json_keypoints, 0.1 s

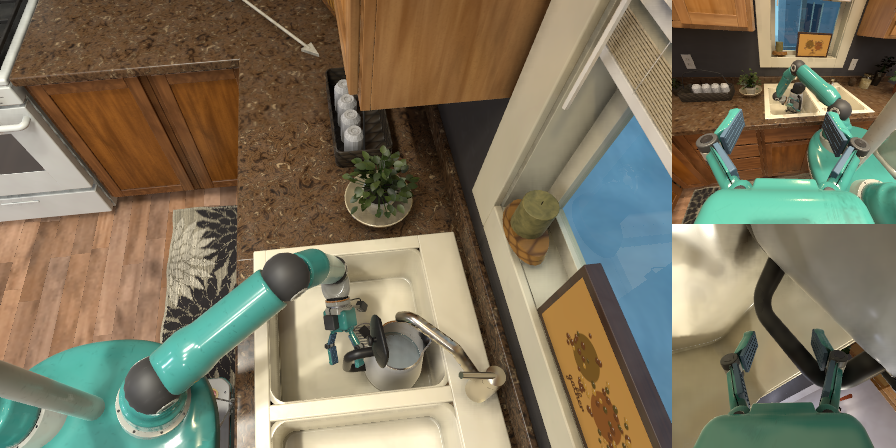R 124 -583 849, -87 -4 -50, -30 -76 58, 69. L 390 92 1319, -16 -99 -7, -99 16 1, 96. Camera -155 -554 2009, 51 -3 -86, -10 -99 -2
{"right": {"points": [227.7, -577.9, 908.8, 136.8, -548.8, 823.3, 110.4, -616.8, 875.0]}, "left": {"points": [409.4, 210.5, 1327.5, 333.2, 101.4, 1319.7, 447.7, 83.1, 1318.6]}}

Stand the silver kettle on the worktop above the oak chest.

{"right": {"points": [213.8, -579.1, 903.6, 123.1, -550.0, 818.0, 96.6, -618.1, 869.7]}, "left": {"points": [409.3, 210.4, 1327.5, 333.1, 101.3, 1319.7, 447.6, 83.1, 1318.7]}}
